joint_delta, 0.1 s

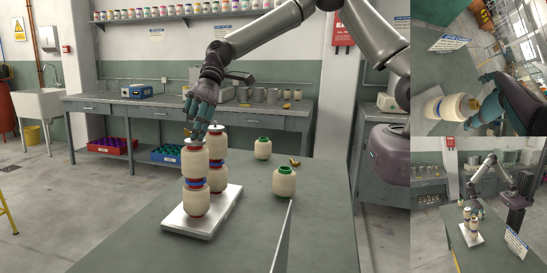R joints 20 44 43 86 22 51 -122, 558 217 268, 28 23 -93, -41 91 10, 96, tips 15 -12 123, 24 106 124, 7 106 126, -10 41 65, -21 39 59. Torso joints 809. Base. Camera 252 849 456, 40 -88 -28, -91 -41 -1

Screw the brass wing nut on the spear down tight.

R447516470445488591604500t500500500i500500500m500500500r500499501l500500500
